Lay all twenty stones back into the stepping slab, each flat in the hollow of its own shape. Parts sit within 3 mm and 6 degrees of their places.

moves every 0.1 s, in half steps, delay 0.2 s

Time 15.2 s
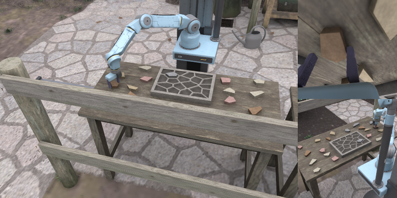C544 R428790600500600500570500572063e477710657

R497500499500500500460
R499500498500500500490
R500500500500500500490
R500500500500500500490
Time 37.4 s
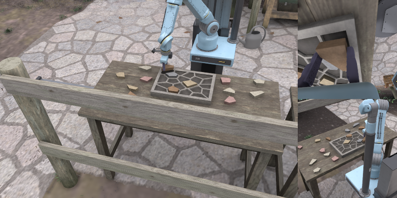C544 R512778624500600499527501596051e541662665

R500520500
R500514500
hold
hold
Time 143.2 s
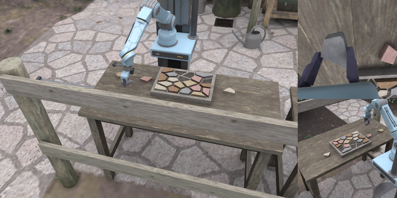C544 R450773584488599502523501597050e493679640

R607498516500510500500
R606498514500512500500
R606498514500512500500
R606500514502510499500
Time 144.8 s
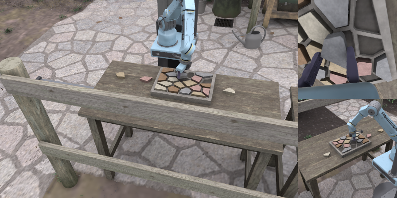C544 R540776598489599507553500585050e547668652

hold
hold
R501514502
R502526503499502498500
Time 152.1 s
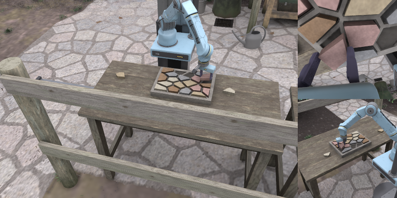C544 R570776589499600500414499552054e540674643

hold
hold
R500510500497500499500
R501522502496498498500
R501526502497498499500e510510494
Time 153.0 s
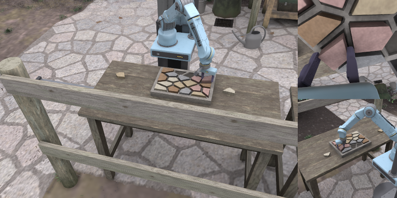C544 R572781588500600498413501550054e543677641

hold
R500502500500500500510
R500502500500500500503
hold
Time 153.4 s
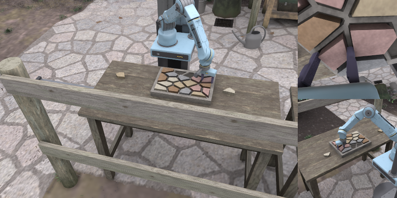C544 R572784588500600498413501550054e543678641

hold
hold
hold
R499480498
R502466499500502500500
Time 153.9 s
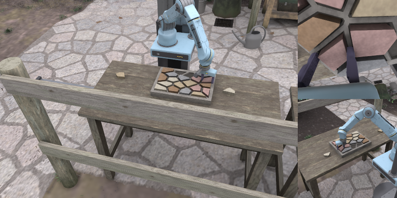C544 R572784588500600498413501550058e543678641

R517470494500508500500
R540486485500516500514
R566496470500528500500
R588502464502538499500
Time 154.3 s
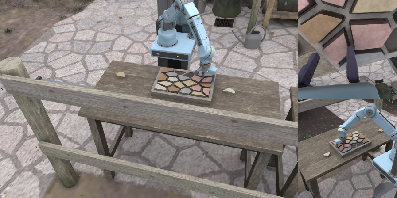C544 R574779588500600498415501552058e543676642

R599508459503540501500
R599512459501540502500
R592522462500538500500
R579532467500534500500
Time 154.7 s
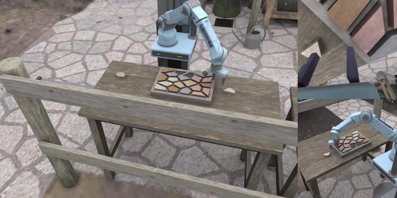C544 R589779582500600499428501570059e556686639

R552528477500522500500
R527518490499512498500
R510508496
hold
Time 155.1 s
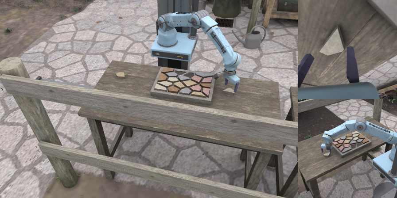C544 R608784574499600500450499586072e568702636

hold
R500500500
R500504500
R502516499
R502528499
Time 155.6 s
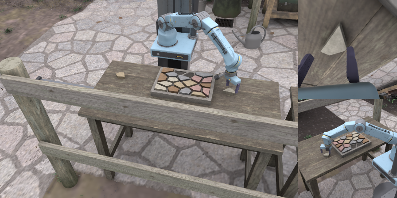C544 R610786573500600500453500588072e569703635

R502528499
R500522500500498500460
R501510497500500500460
R501504497500500500460
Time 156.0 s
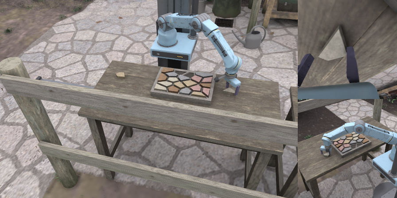C544 R610790573500600500453500588072e569706634

R501500497500500500460
R500500500500500500490
R500500500500500500490
R500500500500500500490
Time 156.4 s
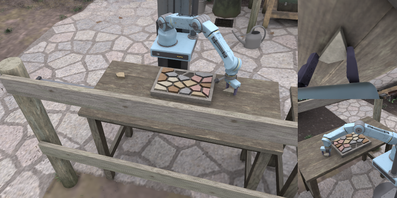C544 R611792573500600500452500588059e569707634

hold
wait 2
R489476505500514500500
R473448514500532500500e493444523
R453424522498556501500
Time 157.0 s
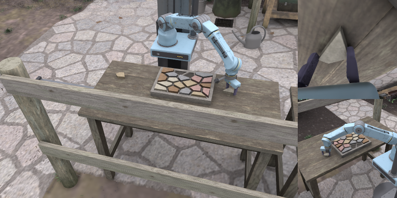C544 R611792573500600500452500588058e569707634

R437420532498576501500
R428442536500586500500
R424470538500592500500
R424490538501592502500
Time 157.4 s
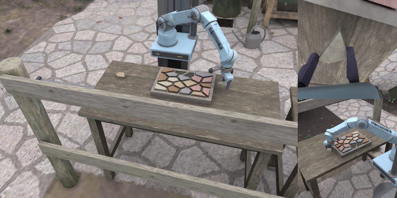C544 R603780576500600499483501598058e566691641

R424496538501592502500e497458537
R424498538501590502500
R424500538501592502500
R424500538498592501500
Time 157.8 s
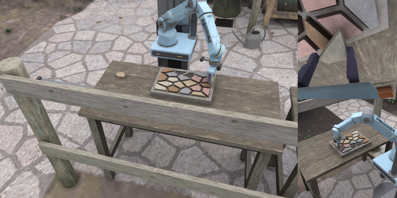C544 R584774585500600500557500582058e563679649

R424500538498592501500
R426498537500590500500
R424498538501590502500e502484522
R426500537501590502500e505488520
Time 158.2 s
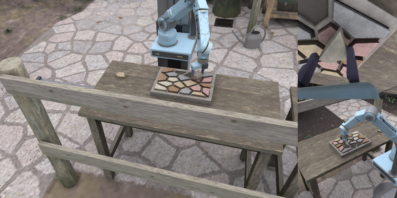C544 R568774594500600499597500525058e561672656

R426502537500592500500e503490517
R426506537500588500500
R432508535501582502500
R448506526501562502500
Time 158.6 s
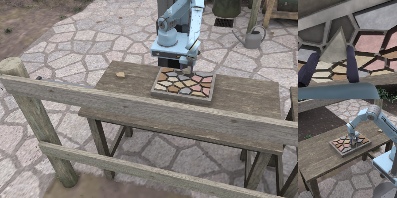C544 R551774602500600500590499457058e561669660

R466506517500540500500
R485504510500520500500
hold
hold
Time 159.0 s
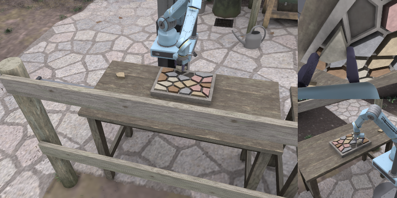C544 R539776607500600500559500419058e561668661

hold
R500514500
R500528500497498499500
R500532500
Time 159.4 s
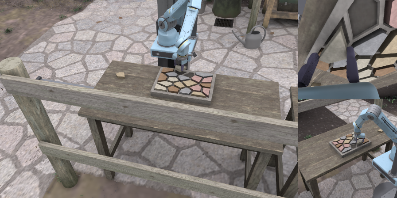C544 R539776608500600500556500417058e561668661

R500526500500500500500
R500520500
R500516500
hold
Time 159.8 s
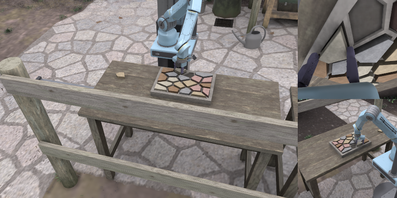C544 R539782608500600499557499418058e561671657

hold
R500502500500500500510
R500502500500500500503
hold
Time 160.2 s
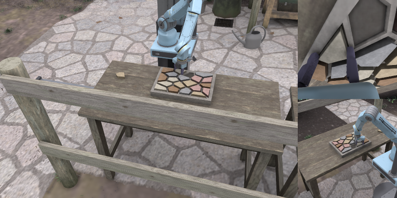C544 R539784608500600499557499418058e561672656

hold
hold
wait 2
R501478497
R496458498500498500500
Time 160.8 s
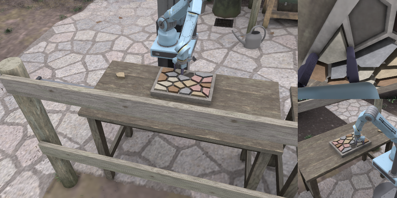C544 R539785608500600499557499418061e561672655

R474462504500492500500
R450480510500484500510e466480502
R418492516500474500500e444482490
R395498521500466500500
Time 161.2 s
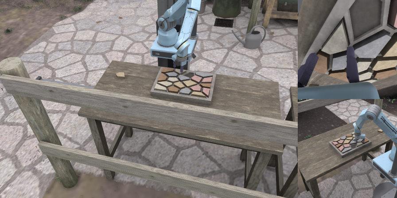C544 R536778608500600499559499420061e559668659

R386500521502462499500
R386500521502462499500
R384500523501462502500
R386500521501464502500
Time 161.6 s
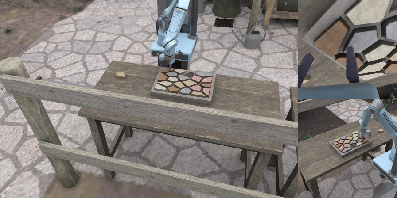C544 R515777612501600499577499436071e543664656

R386500521500464500500e416498491
R383500521500462500500e416502494
R384500523500462500500e414504497
R384502523500462500500e416508501
